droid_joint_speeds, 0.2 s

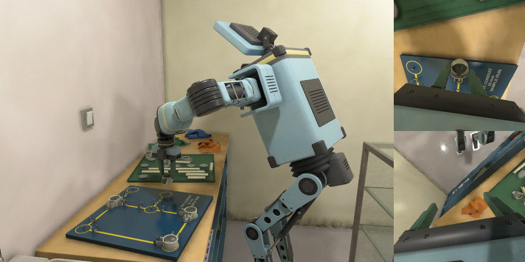R joints 106 45 -60 140 102 -110 95, 318 -181 1006, 0 0 -100, 0 100 0, 110. L joints 95 101 -95 122 -101 67 -53, 295 504 811, -1 1 -100, -97 -24 1, 42. Torso joints 406. Base. Camera -497 1261 1249, 62 -75 -23, -77 -64 -2

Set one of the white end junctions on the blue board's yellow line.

[0.02, 0.00, 0.01, -0.01, 0.02, -0.01, 0.00, 0.00, -0.10, 0.20, -0.08, -0.22, 0.09, -0.22, -0.45, 0.72, -0.005, 0.000, 0.000, 0.00]
